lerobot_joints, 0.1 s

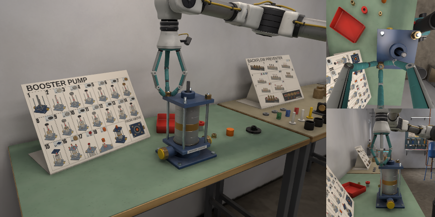R joints 103 -13 -83 70 97 -98 -64, 540 254 231, 0 1 -100, -84 54 0, 22, tips 0 -17 199, 15 9 199, -15 9 199. Torso joints 317. Camera -149 811 458, 75 -58 -31, -61 -79 1
{"j1.pos": 103.0, "j2.pos": -12.6, "j3.pos": -82.7, "j4.pos": 70.3, "j5.pos": 96.8, "j6.pos": -97.7, "j7.pos": -63.5, "grip.pos": 13, "thumb_x.pos": 0.0, "thumb_y.pos": -17.1, "thumb_z.pos": 198.5, "index_x.pos": 15.5, "index_y.pos": 8.6, "index_z.pos": 198.8, "middle_x.pos": -15.2, "middle_y.pos": 9.0, "middle_z.pos": 199.3, "t1.pos": 317.1}

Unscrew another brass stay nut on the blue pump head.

{"j1.pos": 104.2, "j2.pos": -12.9, "j3.pos": -83.9, "j4.pos": 69.4, "j5.pos": 98.5, "j6.pos": -97.1, "j7.pos": -28.1, "grip.pos": 14, "thumb_x.pos": 0.0, "thumb_y.pos": -18.9, "thumb_z.pos": 199.5, "index_x.pos": 16.2, "index_y.pos": 9.4, "index_z.pos": 198.7, "middle_x.pos": -17.1, "middle_y.pos": 9.9, "middle_z.pos": 199.3, "t1.pos": 315.9}
